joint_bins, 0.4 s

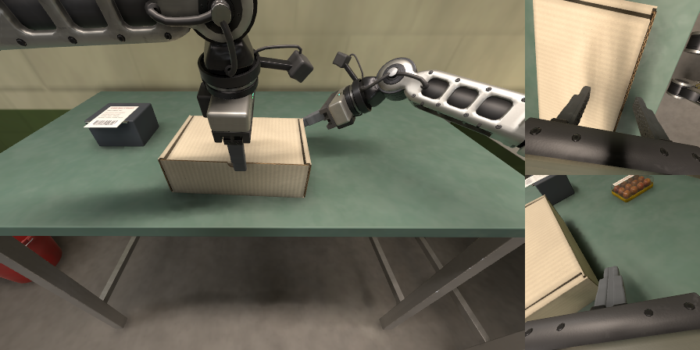R joints 86 41 -83 78 -64 47 -37, 606 -102 60, 37 71 -60, 89 -46 -1, 0. L joints 114 23 -93 105 -83 88 -11, 428 34 107, 29 -1 -96, -96 5 -29, 66. Torso joints 228. Base. Head 0 41. Camera 124 0 309, 75 0 -66, 0 -100 0

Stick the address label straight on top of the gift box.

153 176 113 182 98 133 199 93 137 185 126 166 88 121 113 69 128 128 128 128 128 128
